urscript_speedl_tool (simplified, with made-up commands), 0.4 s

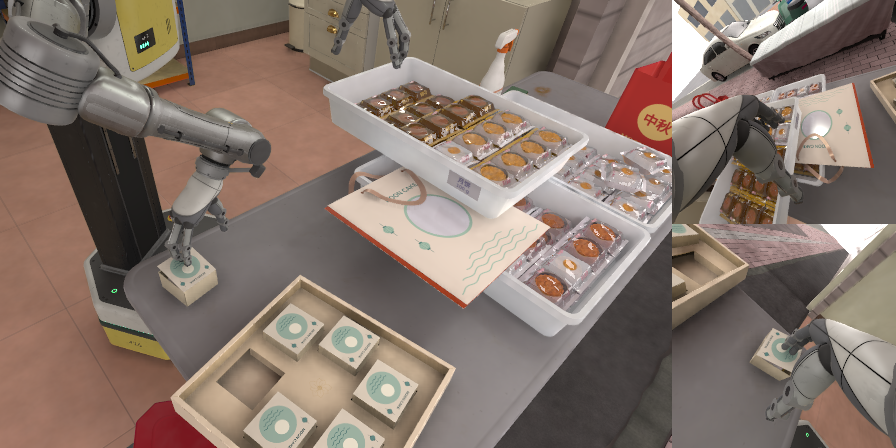R -224 675 672, 4 100 5, -62 7 -78, 93, tips 10 -4 134, 26 105 135, 7 106 135, -11 44 71. L 80 344 867, 0 100 0, -97 0 25, 104, tips 9 10 133, 25 -112 135, 6 -113 135, -11 -113 131. Camera 754, 4 67 74, 100 -7 0

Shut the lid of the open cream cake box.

right: speedl(in_tool([-0.010, 0.002, 0.033, 0.00, 0.00, 0.01]), a=5)
right: rq_move(27)
right: set_thumb([0.000, 0.000, 0.000])
right: set_index([0.000, 0.000, 0.000])
right: set_middle([0.000, 0.000, 0.000])
right: set_ring([0.000, 0.000, 0.000])
left: speedl(in_tool([0.000, -0.001, 0.000, 0.00, 0.00, 0.00]), a=5)
left: rq_move(0)
left: set_thumb([0.000, 0.000, 0.000])
left: set_index([0.000, 0.000, 0.000])
left: set_middle([0.000, 0.000, 0.000])
left: set_ring([0.000, 0.000, 0.000])
